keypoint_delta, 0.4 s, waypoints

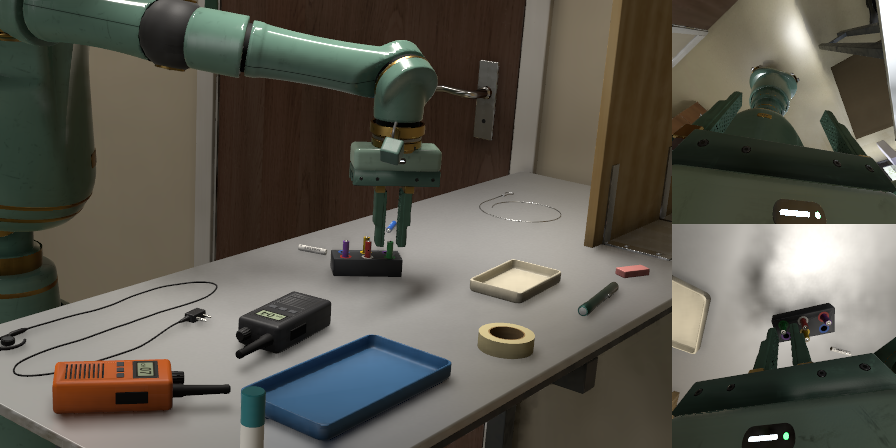R 93 422 1397, 0 100 0, -99 0 -11, 17. L -192 180 1836, 0 100 0, 10 0 -100, 110. Camera 473, 1 28 96, 100 -5 0

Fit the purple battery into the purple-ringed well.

R469482494500500502500500501 L500500500
